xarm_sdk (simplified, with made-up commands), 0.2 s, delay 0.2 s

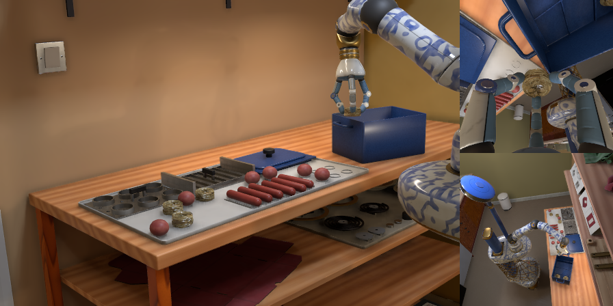R 546 -160 173, -19 17 -97, -97 -19 16, 47, tips 0 -31 147, 28 16 147, -27 16 147. Base. Camera -545 1321 505, 72 -65 -25, -67 -74 -4
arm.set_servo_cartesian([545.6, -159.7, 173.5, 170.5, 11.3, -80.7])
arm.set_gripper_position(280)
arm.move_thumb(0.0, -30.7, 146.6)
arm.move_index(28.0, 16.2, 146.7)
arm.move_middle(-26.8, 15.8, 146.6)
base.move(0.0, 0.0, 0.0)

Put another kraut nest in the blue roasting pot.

arm.set_servo_cartesian([548.3, -244.2, 174.3, 168.5, 11.5, -91.5])
arm.set_gripper_position(190)
arm.move_thumb(0.0, -27.9, 146.0)
arm.move_index(24.2, 14.0, 145.8)
arm.move_middle(-23.4, 13.9, 145.8)
base.move(0.0, -0.1, 0.0)
